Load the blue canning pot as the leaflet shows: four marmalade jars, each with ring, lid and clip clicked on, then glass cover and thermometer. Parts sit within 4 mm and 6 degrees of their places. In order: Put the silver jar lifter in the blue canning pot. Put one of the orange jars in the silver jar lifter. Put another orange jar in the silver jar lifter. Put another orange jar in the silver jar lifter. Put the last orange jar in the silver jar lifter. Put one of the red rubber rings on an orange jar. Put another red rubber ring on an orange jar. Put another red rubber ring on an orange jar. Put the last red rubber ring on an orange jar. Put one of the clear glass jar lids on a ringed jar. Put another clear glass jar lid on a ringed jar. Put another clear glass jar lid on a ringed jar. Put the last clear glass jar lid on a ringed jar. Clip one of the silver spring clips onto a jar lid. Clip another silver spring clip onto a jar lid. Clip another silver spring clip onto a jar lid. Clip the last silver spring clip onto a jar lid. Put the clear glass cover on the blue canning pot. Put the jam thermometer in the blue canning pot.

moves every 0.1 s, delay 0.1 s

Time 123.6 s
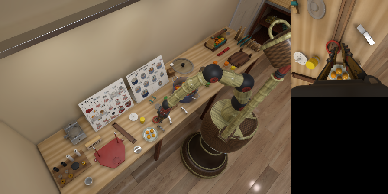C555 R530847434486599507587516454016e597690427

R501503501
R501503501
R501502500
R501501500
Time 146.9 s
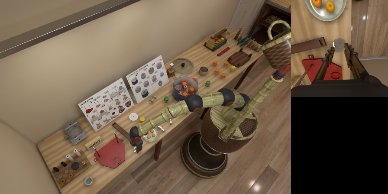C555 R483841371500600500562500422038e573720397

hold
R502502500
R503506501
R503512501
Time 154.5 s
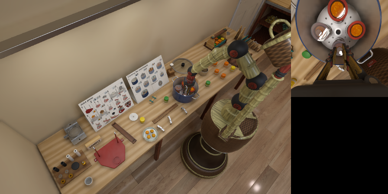C555 R593829497500600500600500491020e635672457

hold
R502500500500500500515
hold
hold
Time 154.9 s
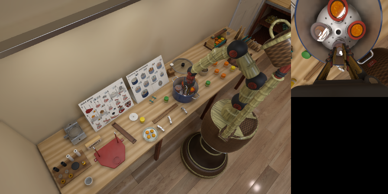C555 R593829497500600500600500491020e635672458

hold
hold
hold
hold
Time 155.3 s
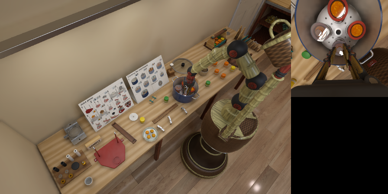C555 R593829497500600500600500491034e635672458

hold
hold
hold
R501494499
R502486500
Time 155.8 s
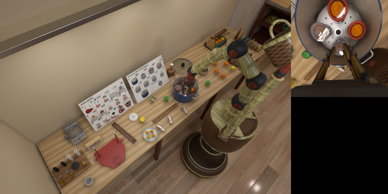C555 R593828497500600500600500491035e635671457

R502472502
R502461506
R503459521500501500500
R504464539
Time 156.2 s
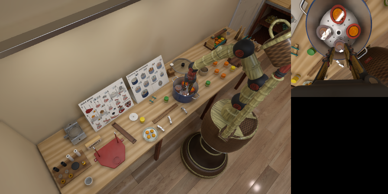C555 R593814501500600501600500490035e643666452

R504478553499501500500
R505491560499502500503
R506498561500502499503
R506499561
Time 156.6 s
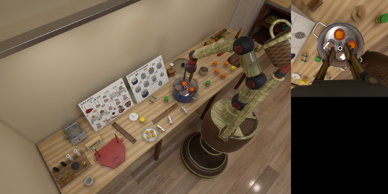C555 R595809525500600499599500488035e641668463

R506499560501501500500
R507501558501502500500
R505507551
R504515540501501500500
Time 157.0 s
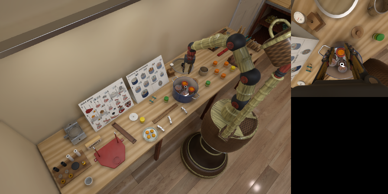C555 R597810550500600499599500486038e639676479

R503516523
R502513509
R501506501502500500500
hold
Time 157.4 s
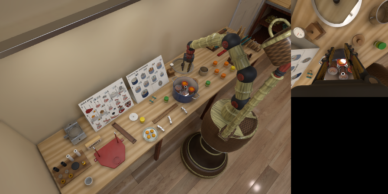C555 R598816556500600499599500486038e637680485

hold
hold
hold
hold
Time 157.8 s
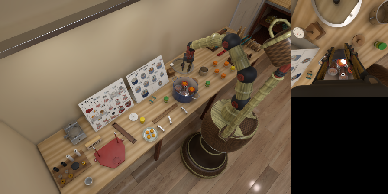C555 R598816556500600500599500486038e637680485

R500499498
hold
hold
R500498499
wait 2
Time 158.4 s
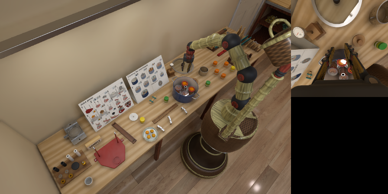C555 R597816556500600500599500486038e637680484

B500499500
B500496500
B499491500
B499485500
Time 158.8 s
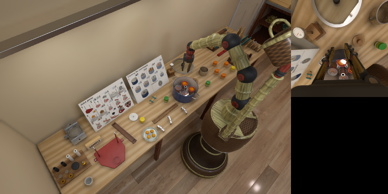C555 R598816557500600500599500486038e638680486

B499480500
B498475500
B498471500
B498466500
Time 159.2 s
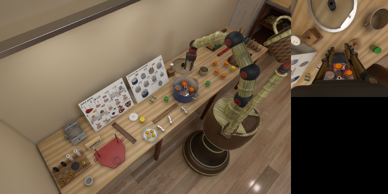C555 R607816564500600500599500486038e646680492

B497461500
B497457500
B497454500
B496450500
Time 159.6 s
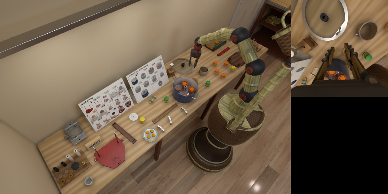C555 R620816576500600500599500486038e660680504

B496446500
B496443500
B496440499
B496437499
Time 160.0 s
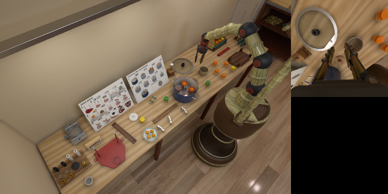C555 R639816591500600500599500486038e679680520

B496435500
B495433500
B495432500
B495430500
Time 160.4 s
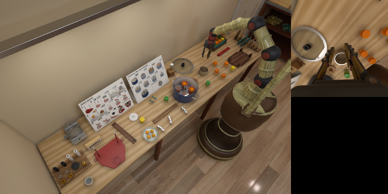C555 R662816610500600500599500486038e701680539

B495429500
B495429500
B495430500
B495430500
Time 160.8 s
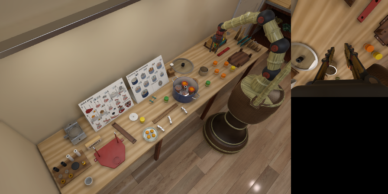C555 R685816630500600500599500486038e725680559

B495430500
B495431500
B496432500
B496434500
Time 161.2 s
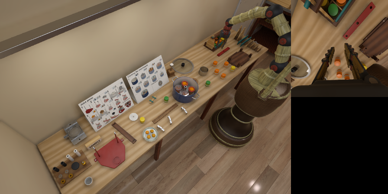C555 R708816650500600500599500486038e748680578

B495437500
B495439499
B496441499
B497445500
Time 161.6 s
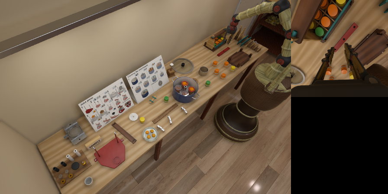C555 R729816667500600500599500485038e769680595

B497448500
B497451500
B497456500
B497460500
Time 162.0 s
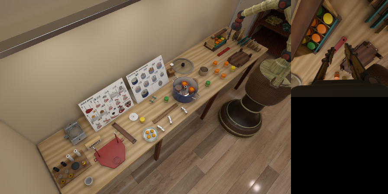C555 R745816681500600500599500485038e785680609

B497464500
B498469500
B498473500
B498478500
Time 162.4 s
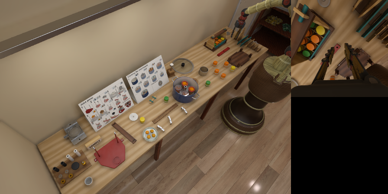C555 R756816690500600500599500485038e796680618

B499483500
B499488500
B499493500
hold
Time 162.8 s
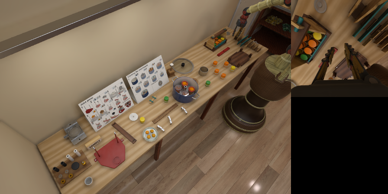C555 R761816694500600500599500485038e800680622

hold
R501496505
R503493515
R504488530500501500500
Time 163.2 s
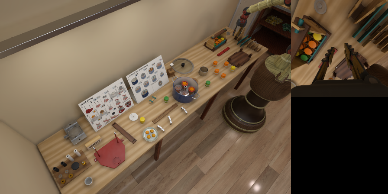C555 R761815696500600500599500485038e800681623

R505484543
R507484554500502500500
R508486561
R507496563501502500500
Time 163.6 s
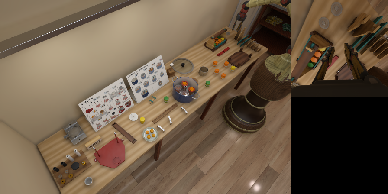C555 R763809719500600499599500483038e801688635

R507508562501502500500
R507523557501502500500
R506534551
R505539541502501500500
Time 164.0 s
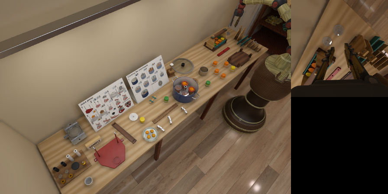C555 R766818745500600498598499480038e800710653

R503537532502502501500
R502528519
R501518507
R500507500
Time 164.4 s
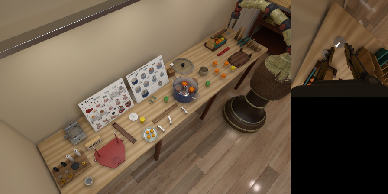C555 R767832755500600499598500479038e799725661

hold
hold
hold
R500505498
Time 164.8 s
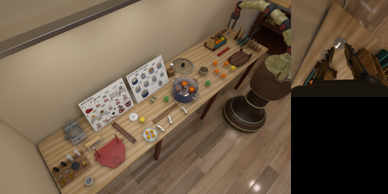C555 R767832755500600500598500479038e799725661

R500511497
R500518496
R500520497
R501522498
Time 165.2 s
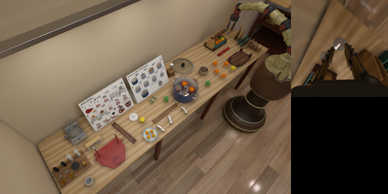C555 R767840754500600499598500479038e799729662

R501521499
R500518498
R500513498
R500506498
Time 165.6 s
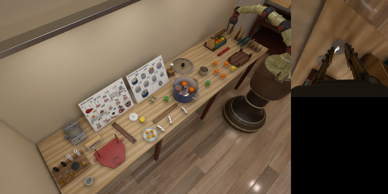C555 R767849754500600499598500479038e799734663

hold
R500499498500500500462
hold
hold
hold
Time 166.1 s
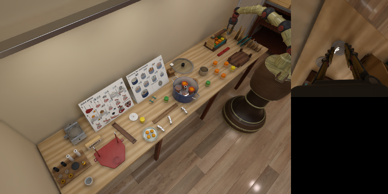C555 R767849754500600500598500479038e798735664

hold
hold
R500499498
hold
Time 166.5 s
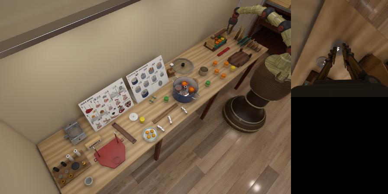C555 R767849754500600500598500479021e798735664

hold
hold
hold
hold
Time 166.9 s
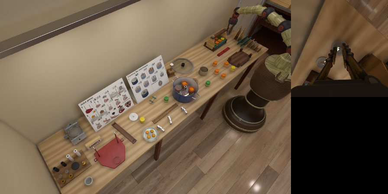C555 R767849754500600500598500479020e798735664

R501492498
R501483498
R500466499
R499452498
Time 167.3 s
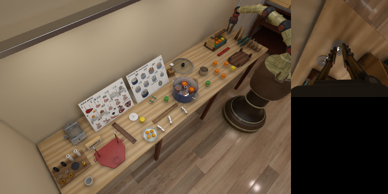C555 R768843754500600500598500479020e799730662

R498440495
R495437490
R489438480500503499500
R483444470500507499500
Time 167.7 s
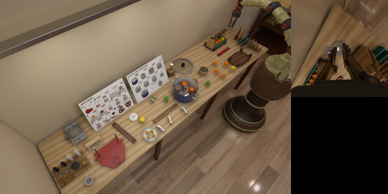C555 R765818750500600501597501477020e799713655

R478449462499509500500
R475454457498510500500
R475457455499511500500
R474462454499511500500
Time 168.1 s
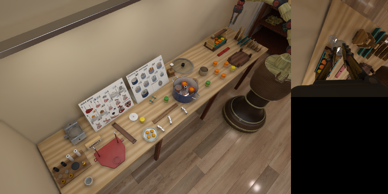C555 R754796731500600501592501461020e797694641

R471475449499510500500
R468490445499510500500
R466498443499510500500
R466498443499509500500
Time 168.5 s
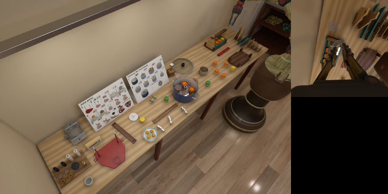C555 R742792711500600501586500449020e793683627

R467498442499509500500
R467500442499510501500
R468503443499510501500
R468506444498510500500
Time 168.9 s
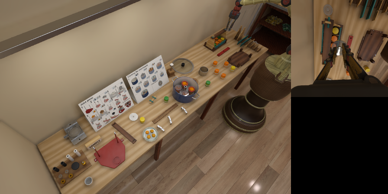C555 R727793686500600501578501437020e789677613

R468509445499510500500
R468512445499510501500
R468513445499510501500
R469512445499510501500
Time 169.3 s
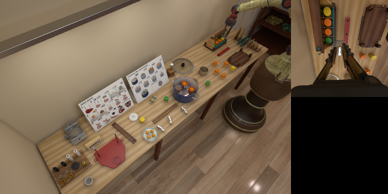C555 R712798662500600501568500426020e783676604

R470513445499510501500
R470513445499510501500
R469512446499509501500
R469512446499509500500
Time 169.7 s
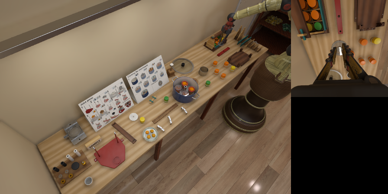C555 R699804639500600501556500417020e776677595

R468513446499510501500
R468513446499510501500
R469512445499510501500
R470512445499510501500
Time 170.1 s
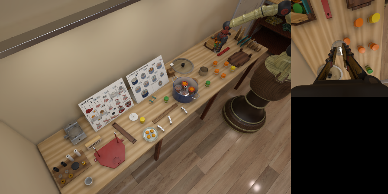C555 R684811615501600500543500410020e766681586

R469513446499509501500
R470515447499509501500
R474519454499509501500
R480522464499507501500
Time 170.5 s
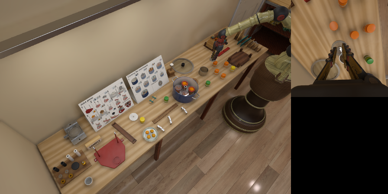C555 R671818593501600501530500405020e756688576

R488520480499504501500
R495515492
R500507499
R502501500
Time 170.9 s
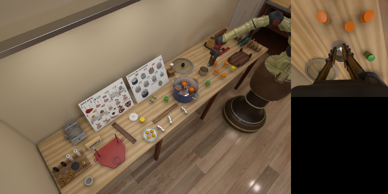C555 R668826587500600500527500404020e752693574

hold
hold
hold
hold
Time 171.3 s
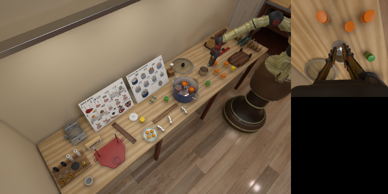C555 R668826587500600500527500404020e752693574

R502497501
R502497502
hold
hold
hold
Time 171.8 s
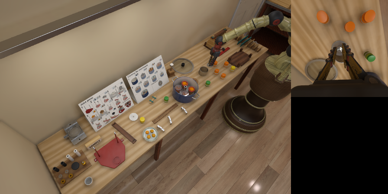C555 R668825587500600500527500404020e752693575

B500503500
B501512500
B501525500
B501537500
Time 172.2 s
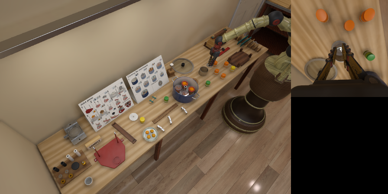C555 R663825583500600499527499404020e748693571

B502545500
B502548500
B502545500
B502538500
